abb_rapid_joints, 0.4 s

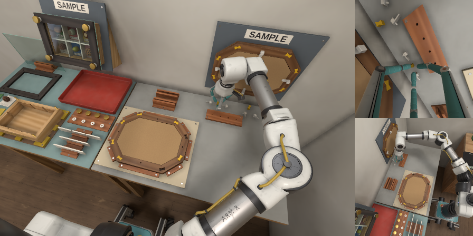R joints 130 45 -116 68 -76 76 78, 769 -307 893, 26 0 -97, -51 85 -14, 20, tips 0 -17 199, 14 8 199, -14 8 200. Torso joints 171. Base. Camera 186 -238 1583, 53 13 -84, 25 -97 1
MoveAbsJ [130.1,44.6,-116.2,67.9,-76.0,75.9,77.7], vmax, fine, tool0;
g_MoveTo 19.9;
Set_thumb [0.0,-16.5,199.3];
Set_index [13.9,8.5,199.4];
Set_middle [-14.2,7.8,199.7];
Set_torso [171.4];
Set_base [0.0,0.0,0.0];

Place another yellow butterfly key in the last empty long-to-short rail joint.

MoveAbsJ [129.1,44.6,-116.2,67.5,-76.4,74.2,79.3], vmax, fine, tool0;
g_MoveTo 19.7;
Set_thumb [0.0,-17.1,199.3];
Set_index [13.8,8.1,199.1];
Set_middle [-13.9,7.1,199.2];
Set_base [0.0,0.1,0.0];
